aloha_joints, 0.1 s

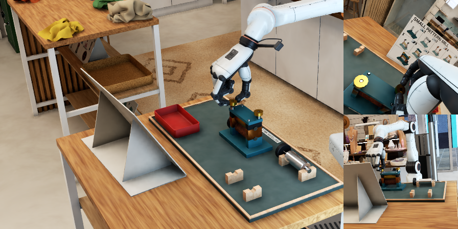R joints -1 -6 102 -1 57 -38, 599 70 140, 0 1 -100, 95 30 1, 9, tips 25 45 154, 25 90 156, 9 62 98, -14 57 88, -30 56 79. Torso joints 334. Camera 970 1722 994, -9 -88 -46, -99 14 -8
[-0.012, -0.099, 1.775, -0.018, 0.994, -0.656, 0.07, 0.025, 0.045, 0.154, 0.025, 0.090, 0.156, 0.009, 0.062, 0.098, -0.014, 0.057, 0.088, -0.030, 0.056, 0.079, 0.334]

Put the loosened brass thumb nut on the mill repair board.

[-0.012, -0.100, 1.776, -0.017, 0.993, -0.656, 0.00, 0.025, 0.050, 0.153, 0.026, 0.086, 0.154, 0.009, 0.062, 0.094, -0.014, 0.058, 0.084, -0.030, 0.057, 0.076, 0.334]
